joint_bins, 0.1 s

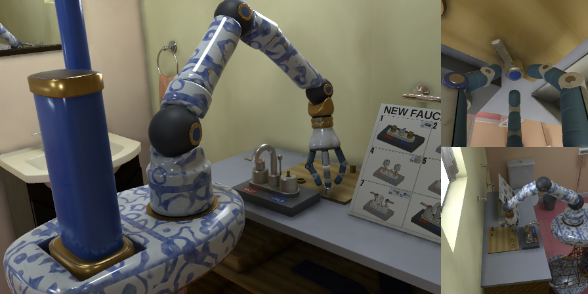R joints -17 45 -28 98 9 48 75, 513 -76 49, -14 -21 -97, 9 -98 20, 40, tips 0 -28 147, 24 14 146, -24 14 147. Torso joints 588. Base. Camera -497 -747 539, 64 70 -30, 72 -69 -7

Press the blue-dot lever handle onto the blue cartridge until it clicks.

129 131 129 128 129 126 128 72 128 128 128 128 128 128 128 128 128 128 128 128 128
